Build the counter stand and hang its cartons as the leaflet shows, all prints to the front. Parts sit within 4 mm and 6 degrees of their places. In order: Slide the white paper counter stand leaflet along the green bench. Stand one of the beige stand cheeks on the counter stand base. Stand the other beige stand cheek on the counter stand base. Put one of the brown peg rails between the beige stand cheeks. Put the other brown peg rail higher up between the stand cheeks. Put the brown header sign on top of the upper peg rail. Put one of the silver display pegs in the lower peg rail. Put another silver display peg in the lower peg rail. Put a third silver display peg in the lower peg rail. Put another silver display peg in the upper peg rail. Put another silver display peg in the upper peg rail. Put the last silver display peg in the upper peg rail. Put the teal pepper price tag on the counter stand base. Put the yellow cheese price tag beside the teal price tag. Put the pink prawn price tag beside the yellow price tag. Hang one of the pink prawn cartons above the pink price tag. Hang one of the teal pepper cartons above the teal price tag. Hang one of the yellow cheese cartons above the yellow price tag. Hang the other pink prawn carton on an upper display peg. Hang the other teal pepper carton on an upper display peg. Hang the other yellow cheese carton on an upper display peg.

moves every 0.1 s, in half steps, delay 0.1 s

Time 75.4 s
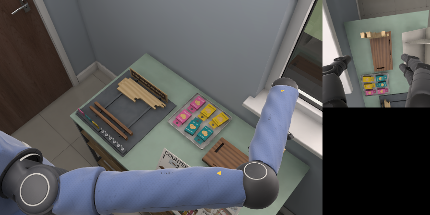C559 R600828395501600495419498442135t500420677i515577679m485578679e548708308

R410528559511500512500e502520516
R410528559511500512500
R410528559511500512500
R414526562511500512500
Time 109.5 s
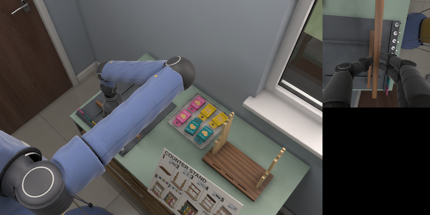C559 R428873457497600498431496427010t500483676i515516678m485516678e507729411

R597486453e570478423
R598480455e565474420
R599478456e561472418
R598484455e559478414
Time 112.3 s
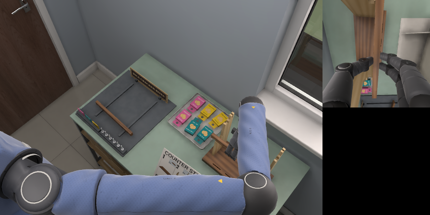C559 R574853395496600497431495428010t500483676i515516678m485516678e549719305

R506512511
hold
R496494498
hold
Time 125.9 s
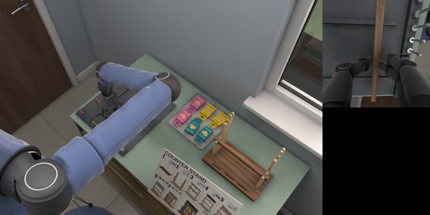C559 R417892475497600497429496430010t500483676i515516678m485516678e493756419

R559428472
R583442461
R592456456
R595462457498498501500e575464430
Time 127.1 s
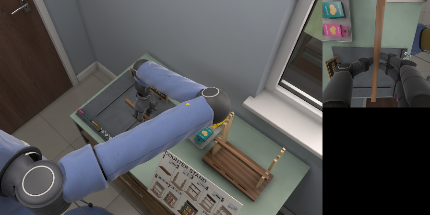C559 R469862451497600498430496429010t500483676i515516678m485516678e532729378

R595460457e542470416
R594460455e538472414
R595458457499498498500e534470415
R594462455e526476421
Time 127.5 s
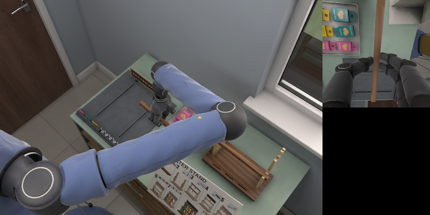C559 R489854442497600498429496429010t500483676i515516678m485516678e541722360

R595460457e523478421
R593460458500500500500e520478420
R592460457
R594460455
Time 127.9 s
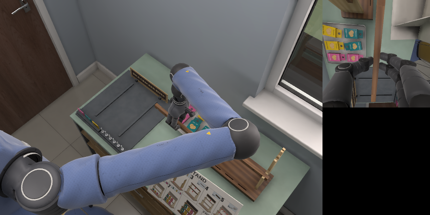C559 R510846432497600497430496429010t500483676i515516678m485516678e546717342

R595460457
R593460458e508482434
R593460458499498498500e506484441
R595458457e504486445
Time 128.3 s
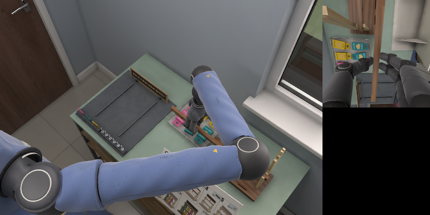C559 R530839422496600498430496428010t500483676i515516678m485516678e548713326

R595460457e504490445
R594460455e501490452
R594460455e501492457
R594460455e500494463
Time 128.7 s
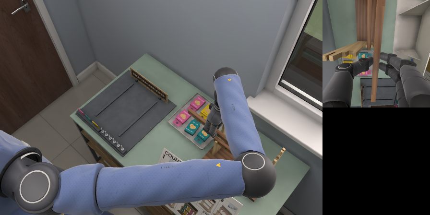C559 R551831413496600497431496428010t500483676i515516678m485516678e549710314

R593458458e499492468
R593460458e498490474
R590462461500498497500e499492481
R581482475e500498500
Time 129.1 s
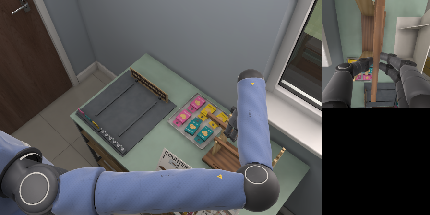C559 R572823403496600497431495428010t500483676i515516678m485516678e548708305

R566504491e501504522
R540520507
R521524515
R506514511
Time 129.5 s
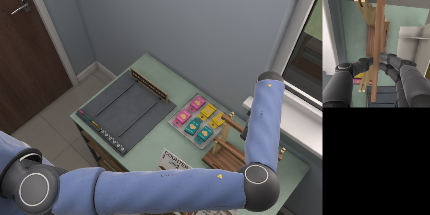C559 R586823400496600497432496427010t500483676i515516678m485516678e548708307

R500502503
hold
hold
hold
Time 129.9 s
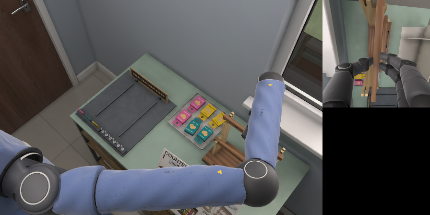C559 R588826402497600497431496427010t500483676i515516678m485516678e549709308

hold
R494496502
R494496502
hold
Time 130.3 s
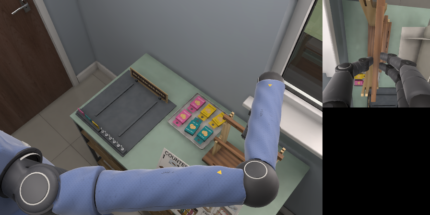C559 R587826402497600497432496427010t500483676i515516678m485516678e549709309

hold
hold
R498500497
R498504497
R498506497
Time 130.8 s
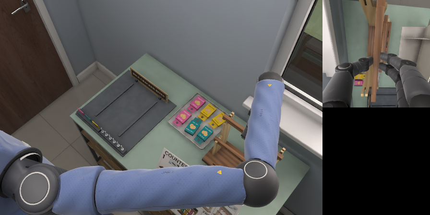C559 R587826402497600497431496427010t500483676i515516678m485516678e549709309

R498506497
R498506497
R496506498
R496506498
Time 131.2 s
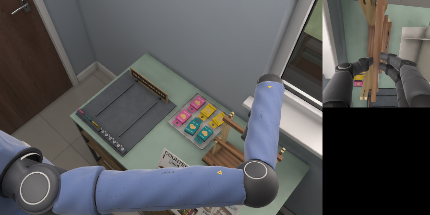C559 R588829401497600497431496427010t500483676i515516678m485516678e549710309

R497508500
R497508500
R496506501
R497506500
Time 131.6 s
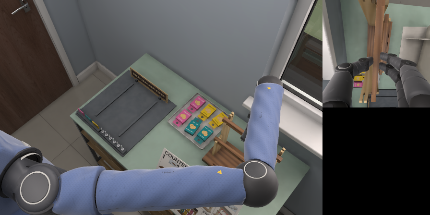C559 R588831401497600497432496427010t500483676i515516678m485516678e549711309

R496506498
R496506498
R496506498
R497506500
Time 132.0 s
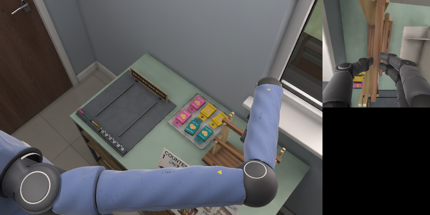C559 R588833401497600497432496427010t500483676i515516678m485516678e549712309

R497506500
hold
R496498498
hold
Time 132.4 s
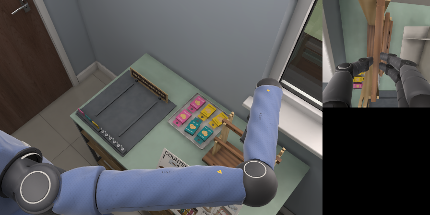C559 R588835401497600497432496427010t500483676i515516678m485516678e549712310

hold
R497500500t500514494i500489496m500488496
Rt500505498i500496499m500496499
Rt500499500i500501500m500501500
Rt500498500i500502500m500502500
Rt500497500i500503500m500503500
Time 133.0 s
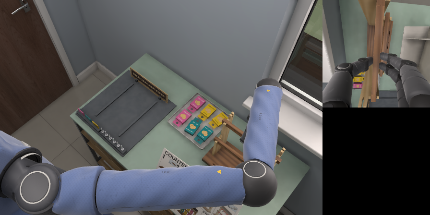C559 R588835401497600497431496427013t500482676i515517678m485517678e549713310

Rt500496500i500504500m500504500
Rt500494500i500506500m500506500
Ri500504500
hold
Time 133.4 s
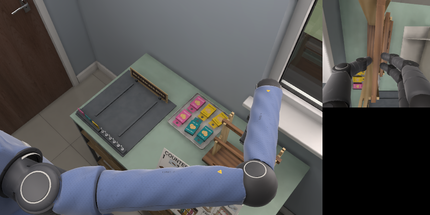C559 R588835401497600497431496427024t500476677i515522678m485522678e549713310

Ri500501500
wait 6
R496494498
hold
R496496498
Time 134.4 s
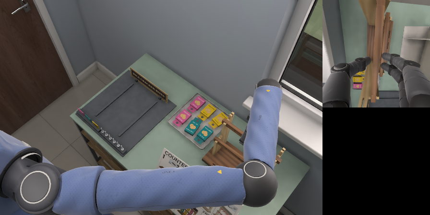C559 R588835401497600497431496427027t500474677i515524678m485524678e549713310

hold
R496496498
R496492498m500499500
R497476500t500503499i500497499m500496499
R492458506t500501500i500499500m500499500
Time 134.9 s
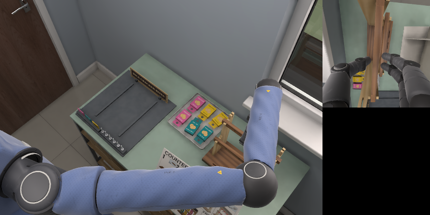C559 R587835401497600497431496427027t500474677i515524678m485524678e549712309

R472444526t500503499i500498499m500497499e498478524
R450440547497500500500t500500501i500500501m500501500
R435442563
R428446568m500501500e494468559
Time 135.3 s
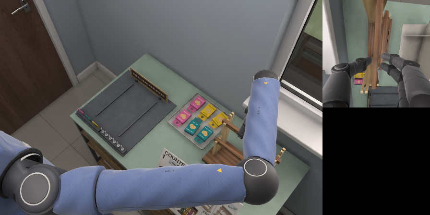C559 R583825406498600497432496427023t500477676i515522678m485522678e549708312

R427452569e491458562
R427456569e489462566
R425466570e489476566
R423470574e488482571
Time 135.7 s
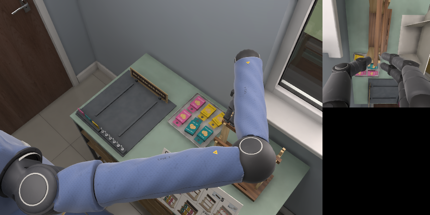C559 R568815421498600496431496427024t500476677i515523679m485522678e547700323

R422478576500500503500e483472578
R422484576e480472580
R420490574e480486580
R419494575e480496577
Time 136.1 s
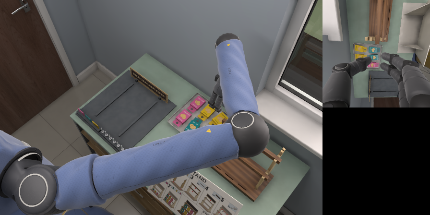C559 R553811437497600496432495427024t500476677i515523679m485522678e544693338

R419500575
R422506576
R423516574500500500500
R423522574
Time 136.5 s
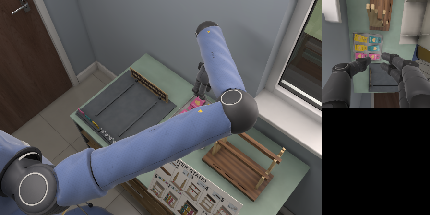C559 R537812454497600496432495427024t500476677i515523679m485522678e539693354

R422530573e469520583
R425534570e466522582
R426542568e467534579
R430546567e464538579
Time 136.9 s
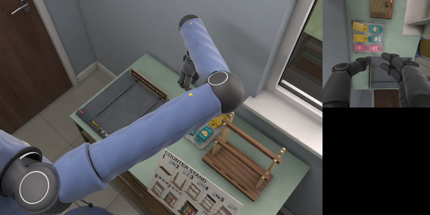C559 R522818470497600495432494427024t500476677i515523679m485522678e533696372

R429550565
R432552566
R432556563
R432556563
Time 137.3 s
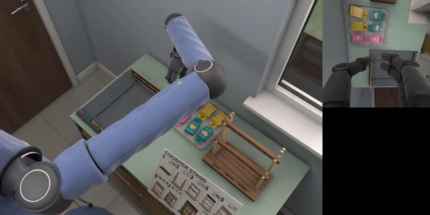C559 R508829484497600495431494427024t500476677i515523679m485522678e525704388

R432556563
R434556562500500500500e442550576
R435556563e438546574
R433556564e432550573
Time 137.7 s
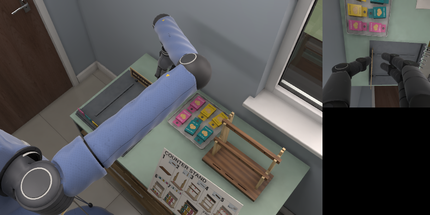C559 R494842498496600494431493427024t500476677i515523679m485522678e514713404

R432558563e431560568
R433554564e428566564
R432558563
R434558562
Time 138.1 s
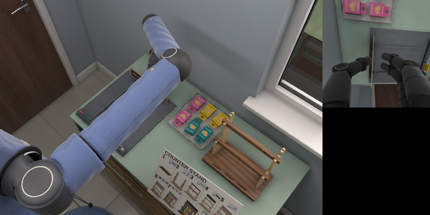C559 R481854512496600494431493428024t500476677i515523679m485522678e500724418

R440558557
R449562545
R464562529
R482560516
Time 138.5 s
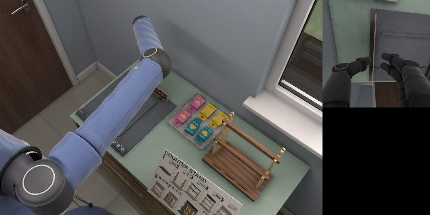C559 R469868524496600494431492428024t500476677i515523679m485522678e483736430

R494552505503500500500
R497540500
R499520498
hold
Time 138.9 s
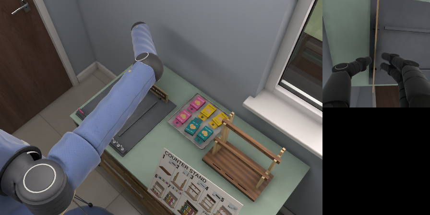C559 R467879527495600494431493428024t500476677i515523679m485522678e476745433

hold
hold
hold
hold
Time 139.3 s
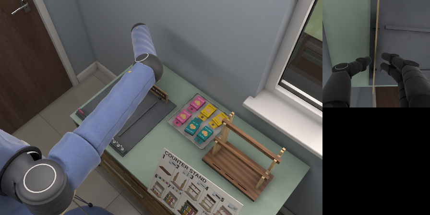C559 R467880527496600495431493428024t500476677i515523679m485522678e476746433

R498500497
R500500497
hold
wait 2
R498508501497500502500
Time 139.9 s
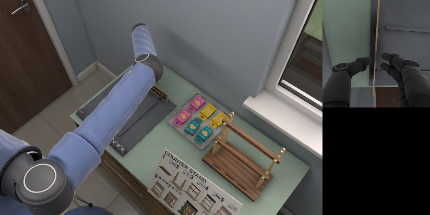C559 R467881527496600495431493428024t500476677i515523679m485522678e476746433

R498520504494500505500
R495528504494500505500
R494526502
R495528496500500500500
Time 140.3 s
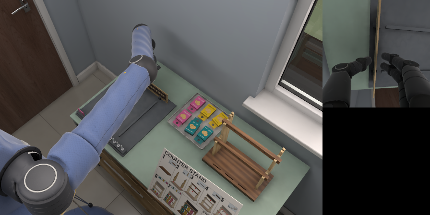C559 R467885528493599492432489428024t500476677i515523679m485522678e469751435

R496522495
R498512497
hold
hold
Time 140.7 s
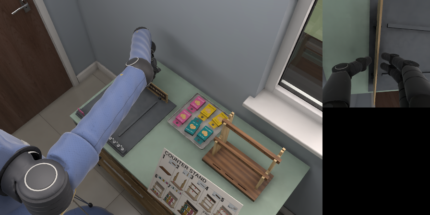C559 R467890527492599491432488428024t500476677i515523679m485522678e466755436

hold
Rt500506499i500494499m500495500
hold
Rt500506500i500494500
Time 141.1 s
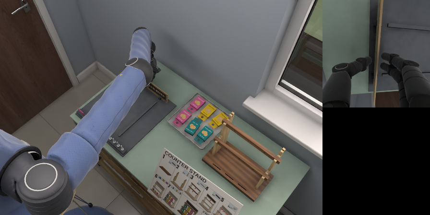C559 R467890528492599491432489428022t500477677i515521678m485522678e466755436

Rt500504500i500495500m500495500
Rt500504500i500495500m500495500
Rt500505500i500495500m500495500
Rt500505500i500495500m500495500
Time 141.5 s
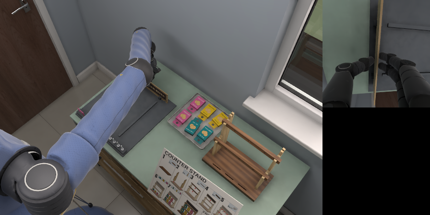C559 R467890528492599491432489428008t500484676i515514678m485515678e466755436

Rt500505500i500499500m500495500
Rt500505500m500499500
Rt500506497i500493497m500495497
Rt500512494i500487495m500489495
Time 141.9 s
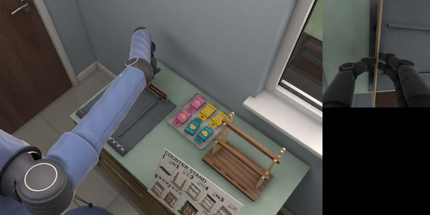C559 R467890528492599491432489428001t500489677i515513679m485513679e466755436

R496498495t500517491i500483493m500485493
hold
Rt500517491m500485494
Rm500486494
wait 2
R498480497
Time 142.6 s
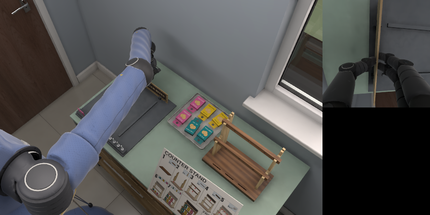C559 R467890528492599491432489428000t500490676i515511678m485511678e466755436

R498460497
R499440496
R502426493
R514414482
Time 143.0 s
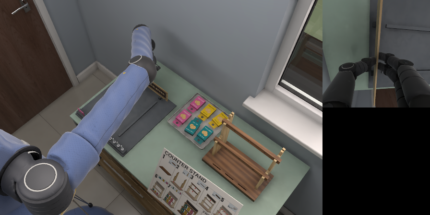C559 R467883528493599492432489428000t500490676i515511678m485511678e471750435

R531408467
R547414453e571436465
R555422444
R559426442
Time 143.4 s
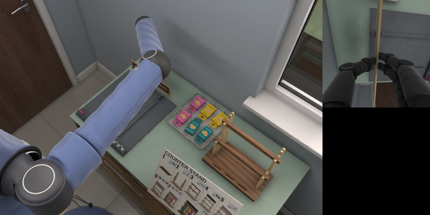C559 R473866522493599492432490428000t500490676i515511678m485511678e486735428

R559428442
R560426443
R559426442
R559426442
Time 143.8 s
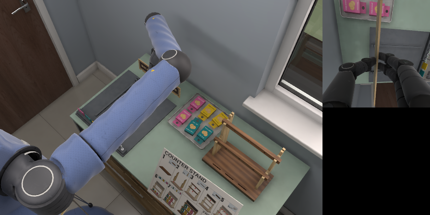C559 R485851510493599493432490428000t500490676i515511678m485511678e503723416

R559428442499502498500
R562426442e545450447
R560426443e536438451
R560426443e527428455
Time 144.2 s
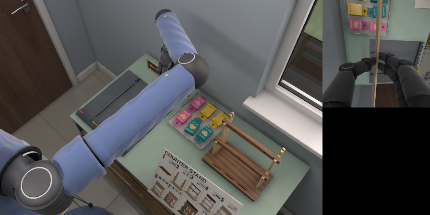C559 R498836498494600493431491428000t500490676i515511678m485511678e516712402

R557426443e529438449
R557424443e531452445
R559426442e530460443
R563430441e528466444
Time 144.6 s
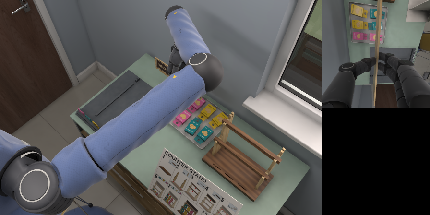C559 R511821486494600493431491428000t500490676i515511678m485511678e523698389

R565434440e526466444
R564440438e523464443
R567446436499500498500e514448445
R569452432e514454445
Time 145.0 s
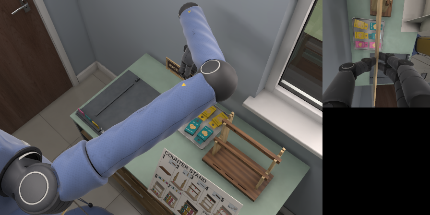C559 R525807473493600493431491428000t500490676i515511678m485511678e530689374

R570456430e519472441
R574468428e522488439
R576476428500500500500e522496442
R577486426e522502442
